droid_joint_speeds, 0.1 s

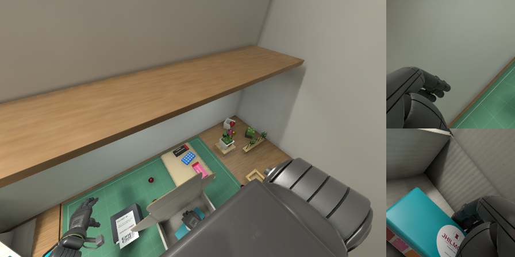R joints -8 37 -75 108 -41 -56 81, 193 -76 30, 3 1 -100, 96 28 4, 54, tips 13 6 104, 17 73 106, 3 72 105, -11 73 102, -23 73 92. L joints -12 49 -27 117 -9 -35 55, 429 232 172, 34 -6 -94, -93 16 -34, 81, tips 13 10 103, 18 -89 104, 3 -89 105, -11 -90 102, -24 -88 86. Torso joints 931. Base. Head -33 47. Camera 118 -43 801, 57 -37 -73, -55 -84 0

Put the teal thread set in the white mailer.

[0.00, 0.00, 0.00, 0.00, 0.00, 0.00, 0.00, 0.31, -0.009, -0.013, 0.000, 0.000, 0.017, 0.000, 0.000, 0.000, 0.000, 0.000, 0.012, 0.000, -0.009, 0.006, 0.000, 0.00, 0.00, 0.00, 0.00, 0.00, 0.00, 0.00, 0.00, 0.000, 0.000, 0.000, 0.000, 0.000, 0.000, 0.000, 0.000, 0.000, 0.000, 0.000, 0.000, 0.000, 0.000, 0.000, 0.000, 0.000, 0.000, 0.00, 0.00, 0.00]
